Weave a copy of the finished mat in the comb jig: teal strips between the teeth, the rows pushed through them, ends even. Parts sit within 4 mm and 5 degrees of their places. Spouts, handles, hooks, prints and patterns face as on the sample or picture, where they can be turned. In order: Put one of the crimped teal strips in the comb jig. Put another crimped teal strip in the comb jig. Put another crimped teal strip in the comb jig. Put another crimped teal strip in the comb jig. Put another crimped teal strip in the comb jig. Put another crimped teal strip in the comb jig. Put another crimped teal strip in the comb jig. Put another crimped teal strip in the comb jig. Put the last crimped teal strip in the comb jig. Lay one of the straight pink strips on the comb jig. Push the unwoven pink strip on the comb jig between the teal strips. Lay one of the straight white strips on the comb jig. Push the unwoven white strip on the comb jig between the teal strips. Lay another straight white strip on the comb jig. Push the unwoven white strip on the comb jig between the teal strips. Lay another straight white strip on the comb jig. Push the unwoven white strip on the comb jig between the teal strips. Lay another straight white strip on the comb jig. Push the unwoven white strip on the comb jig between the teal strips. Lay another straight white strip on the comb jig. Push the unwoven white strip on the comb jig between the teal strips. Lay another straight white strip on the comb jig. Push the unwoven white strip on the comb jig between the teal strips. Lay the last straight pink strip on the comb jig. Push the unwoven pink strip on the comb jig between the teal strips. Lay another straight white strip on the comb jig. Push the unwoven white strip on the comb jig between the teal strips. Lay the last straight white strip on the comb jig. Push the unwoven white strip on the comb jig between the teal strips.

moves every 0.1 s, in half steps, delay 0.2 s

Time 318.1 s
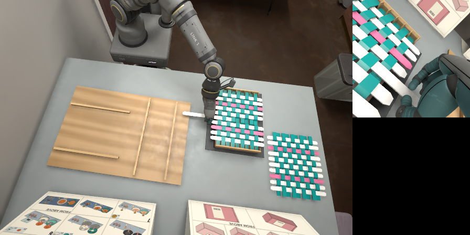C571 R541666310508600501487502401005t514526590i515550591m505537556e489589390

Rt499500500i500499500
Rt500499500i500501500
Rt500498500i500502500
Rt500497500i500503500
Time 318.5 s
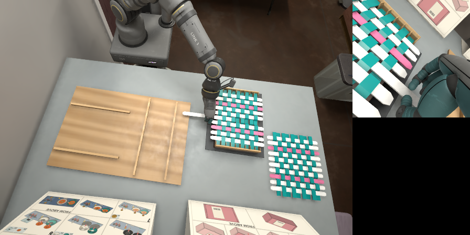C571 R541666310508600501487502401005t514526590i515550592m505537556e489588390

Rt500494501i499507500m500500503
Rt500496500m500500504
Ri499505500m500500505
Rm500500504
